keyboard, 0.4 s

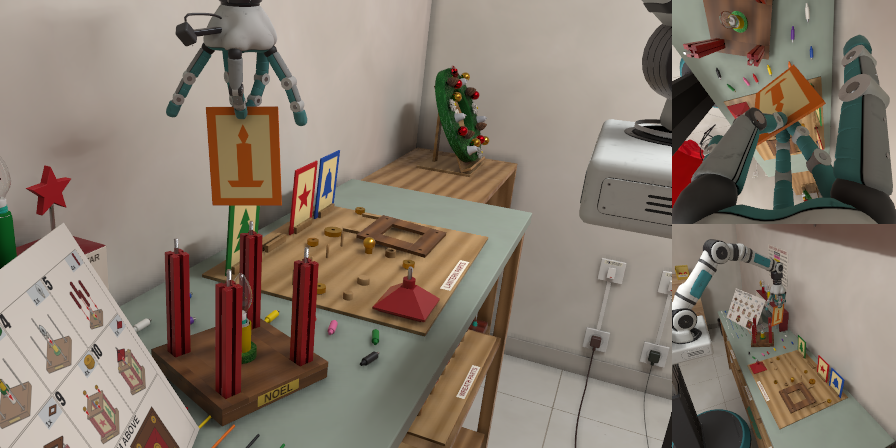R -128 173 956, 2 99 10, 4 -10 99, 0, tips 0 -7 145, 95 -31 143, 5 6 150, -6 6 147, -89 -29 145. Base. Camera 526, 2 34 94, 100 -6 0

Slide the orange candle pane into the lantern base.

> a13 r22 s112 i2 e24 j1 z20
